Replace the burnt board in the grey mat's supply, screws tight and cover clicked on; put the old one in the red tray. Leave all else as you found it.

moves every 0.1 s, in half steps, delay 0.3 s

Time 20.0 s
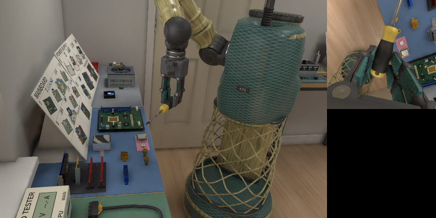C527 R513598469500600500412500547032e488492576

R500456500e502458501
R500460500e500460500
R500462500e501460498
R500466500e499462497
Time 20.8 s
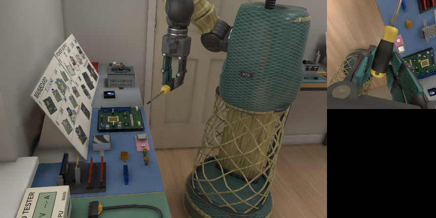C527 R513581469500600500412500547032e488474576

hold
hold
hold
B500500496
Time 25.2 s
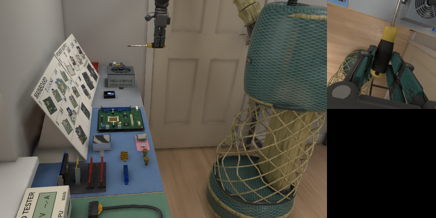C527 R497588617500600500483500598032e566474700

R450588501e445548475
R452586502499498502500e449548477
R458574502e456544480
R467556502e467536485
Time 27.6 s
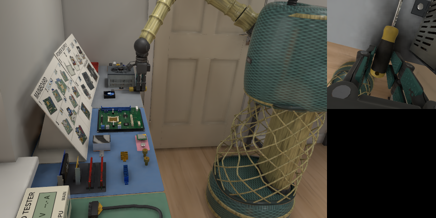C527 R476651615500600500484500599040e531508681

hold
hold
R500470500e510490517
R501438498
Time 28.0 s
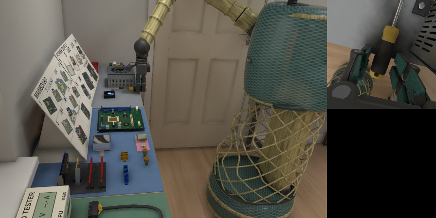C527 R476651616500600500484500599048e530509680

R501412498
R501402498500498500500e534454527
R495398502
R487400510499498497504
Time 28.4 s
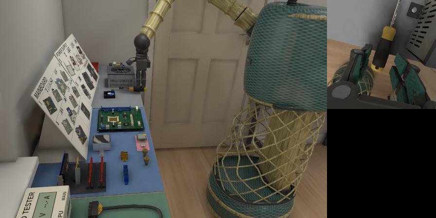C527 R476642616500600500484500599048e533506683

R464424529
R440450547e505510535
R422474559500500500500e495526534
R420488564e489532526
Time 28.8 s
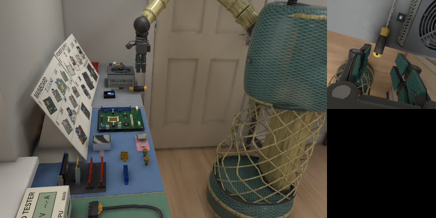C527 R474621617500600500483500598052e541495689

R419492566e485534520
R421490561e485534515
R433492553
R450496542
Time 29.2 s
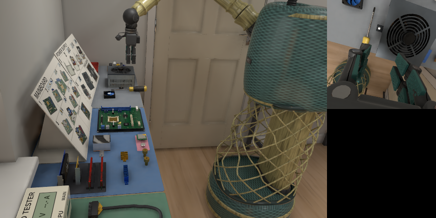C527 R457615630500600499483501598052e540500696

R474496522
hold
hold
R501500498
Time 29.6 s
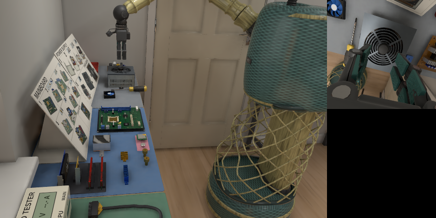C527 R444614641501600499483501598052e538506699

hold
hold
hold
hold
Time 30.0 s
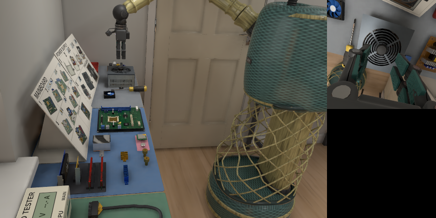C527 R444613641500600500483500598052e537506698

hold
R501526498
R501554498
R500566500e481532499
R499558502500498500500e484530502
R502546501e487524499
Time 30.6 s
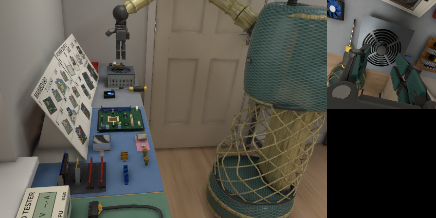C527 R444615641500600500483500598052e537507698

R503536499e491518496
R501520498e494510498
hold
hold
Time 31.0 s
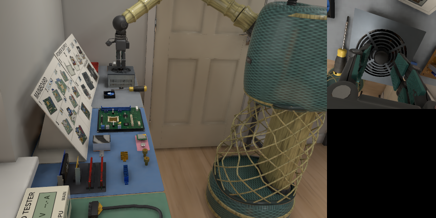C527 R444628641500600500482500598052e533513697

R502498501500500500460
R501500498500500500460
R501500498500500500460
R500500500500500500471
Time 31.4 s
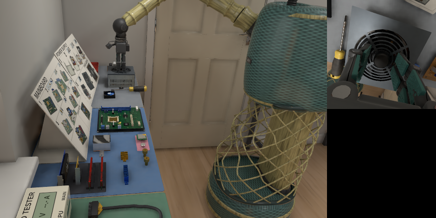C527 R444631641500600500482500598052e532514697

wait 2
R500484500
R500466500
R501446498
R501434498e517472507
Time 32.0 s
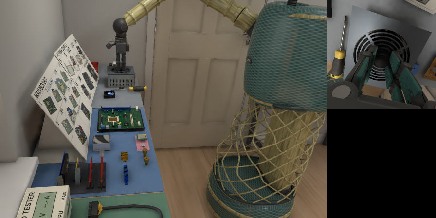C527 R444631641500600500482500598028e532514697

R501422498e520468508
R500422496500504500500e521466502
R498434480502516501500e511468483
R496454457502532501500
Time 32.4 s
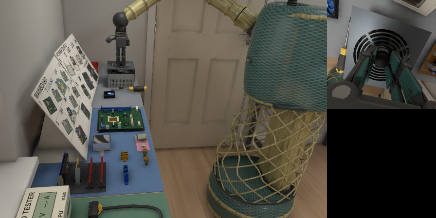C527 R444621641500600500482500598028e535510698

R494476435500548500500
R494492424500558500500
R493498422502562501500e487486421
R494498420502564501500e489490422
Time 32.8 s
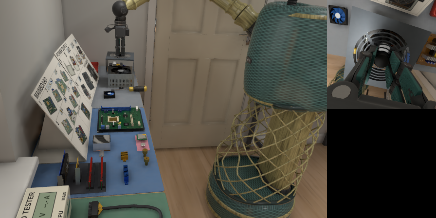C527 R444607637500600500494500600028e538503695

R496498420500562500500
R494498420499562502500
R494498420499562502500
R494498420499564502500
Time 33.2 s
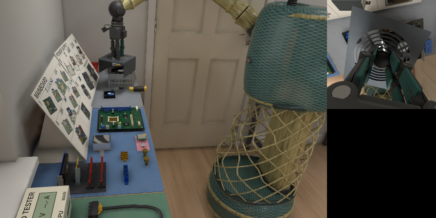C527 R442607620500600501540499592028e535500678

R493498422502564501500e497500419
R493500422502562501500
R495518427500558500500
R496540436499550502500
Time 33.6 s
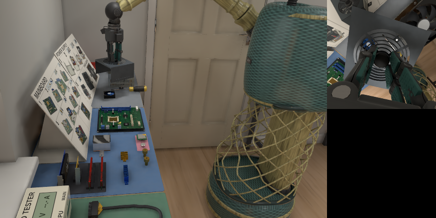C527 R441607602500600500578500562028e534498658

R496568462499530502500
R500588489e477546482
R501580503e479540498
R500560504e482532497
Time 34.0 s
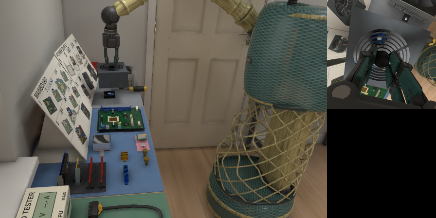C527 R440611586500600500597500522028e533501641

R502538501e488520497
R503528499500500500522e493516497
R500514500e496508498
Re500502500
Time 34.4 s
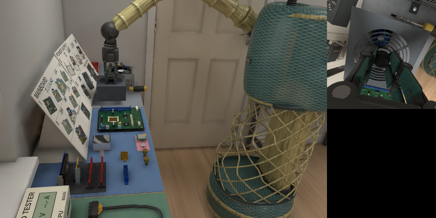C527 R439628585500600500598500518028e528510638

hold
hold
hold
R500474500
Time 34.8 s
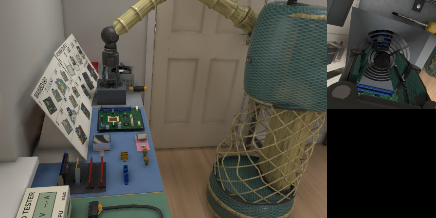C527 R439632584500600500598500518050e527512638

R503448503499500502488
R511430515495500511500e531436530
R519432532491500522500e545414553
R528452548476496533500
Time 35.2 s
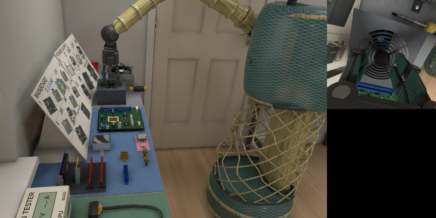C527 R439629584500600500598500518050e528511638

R537476558463494539500
R541486564461492542500e549438633
R541486562472492547500e555440583
R542486560483496547500
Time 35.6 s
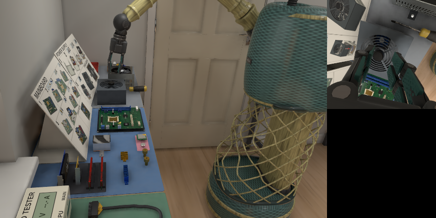C527 R444617592481597487596522518038e537494650

R540490560487498547500
R537492563489500547500e542452435
R533498567494502547500e523472438
R528504574499510549500e504496443
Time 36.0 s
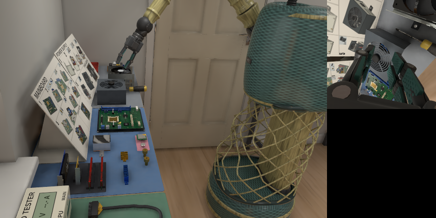C527 R453614606450580468581556515038e549479666

R527512578505518552500e480520464
R526518580504522554500e455544510
R524526583503524555500e434572562
R523538587500522554500e418602585
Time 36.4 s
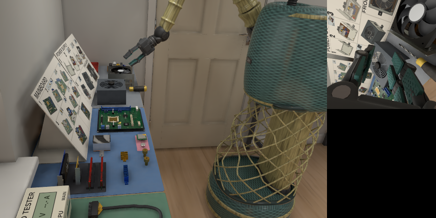C527 R460614622424556467556582509038e554473655

R522550583496514552500e410626578
R520566558495506543500e412636551
R509586525497502529500e421636519
R502588505497500518500e436620502
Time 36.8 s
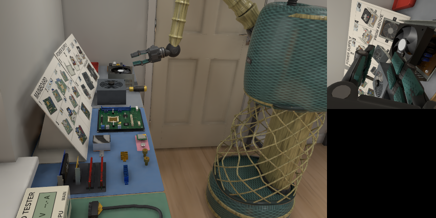C527 R466620640404521481521598503038e542487665

R498572499498500510500
R500546500500500506500
hold
R501504498
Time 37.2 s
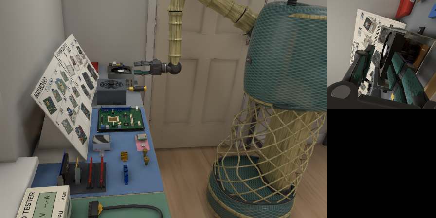C527 R468637645402502482502600500038e526514671

hold
hold
R488504487
R476506473
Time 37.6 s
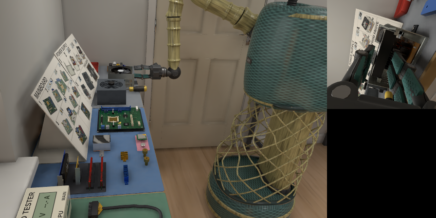C527 R468640645402500482500600500038e523521671

R467504476
R464500487
R477498497
hold
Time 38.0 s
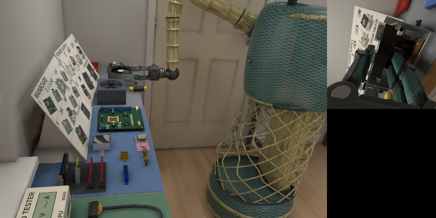C527 R464641642402500482500600500038e522522669

hold
R500500500500500500462
R500500500
hold
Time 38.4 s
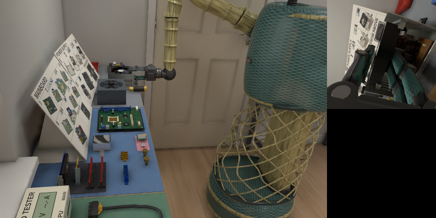C527 R460641641402500482500600500038e522523668

hold
hold
hold
R500476500e509474495
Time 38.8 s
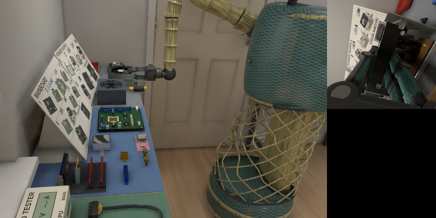C527 R460641641402500482500600500024e522523669

R502448496501500498500e522440498
R510422487503500488500e543402496
R521414476504500476500e565374499
R525422465506498459500e587362531
R528436458508496449500e598370551
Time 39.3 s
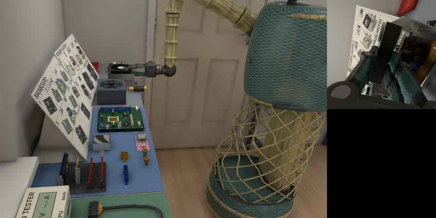C527 R460634640402502482502600501024e524517668

R524442456507492447500e600378530
R518448456502486447500e597392507
R514450454500486446500e590410496
R512456451503490445500e578424463
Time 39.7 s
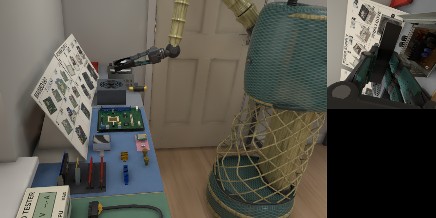C527 R466618633408533481533594506024e542489673

R508460443505494446500
R505464431507498445500
R502470421510500444500
R501474414512500444500
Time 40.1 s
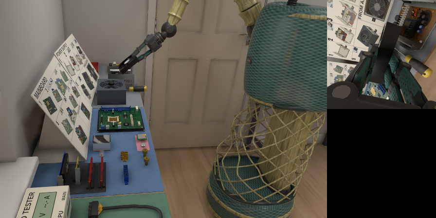C527 R469609623431568475567573512024e561469671

R499482407518502447500e501514356
R497490402525506450500e487536358
R497508408527506455500e470556373
R496544425520502461500e448570405
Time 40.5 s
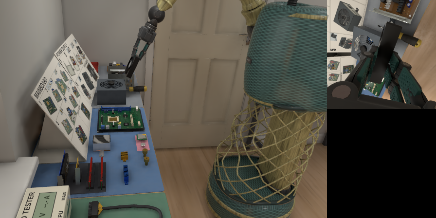C527 R471603605466592481591537517024e569462645

R494576450511500472500e438574440
R496596479e444564468
R499592493501500498500e457550484
R503572499
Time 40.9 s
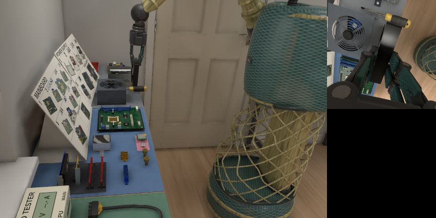C527 R471608588497600499598503518024e563472619

R500550500
R499524502
hold
hold
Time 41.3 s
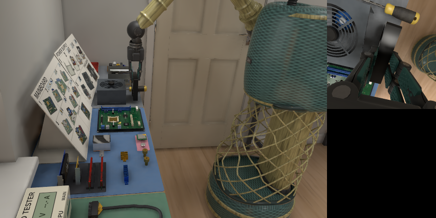C527 R470626586500600500598500518024e553484614

R501498498
hold
R500504500
R500506500
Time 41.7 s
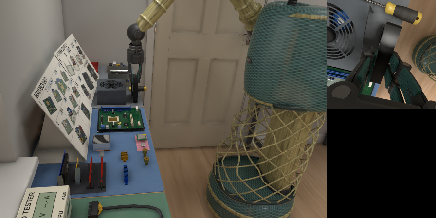C527 R470627586500600500598500518024e551486613

R500498500
hold
hold
hold
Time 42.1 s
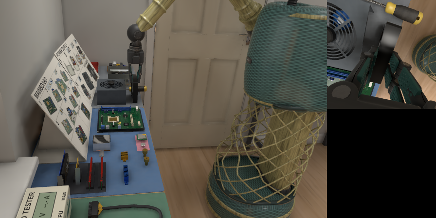C527 R470628586500600500598500518024e551486613

hold
hold
R503500499500500500517
hold
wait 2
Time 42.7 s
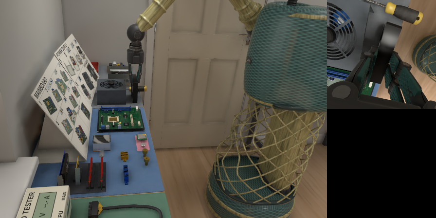C527 R470628586500600500598500518024e551486613

hold
hold
R500474500
R501448503498500504504
R511440515493500523500
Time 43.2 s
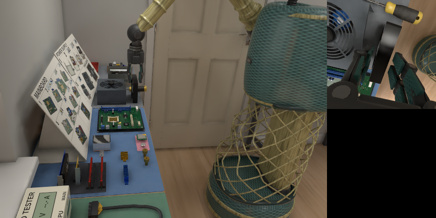C527 R470628586500600500598500518042e551486613

R522448531484500543500
R530464538482498553500
R531482541482496555500
R530494538484496556500
